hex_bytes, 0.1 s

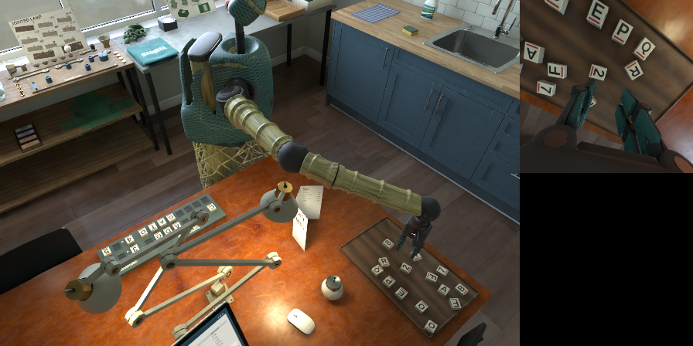R 529 1194 776, -1 100 0, -77 -1 64, 44. Base. Camera 1301, -2 71 71, 100 3 0

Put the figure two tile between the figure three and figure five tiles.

8537A187D8008008009C8800800800
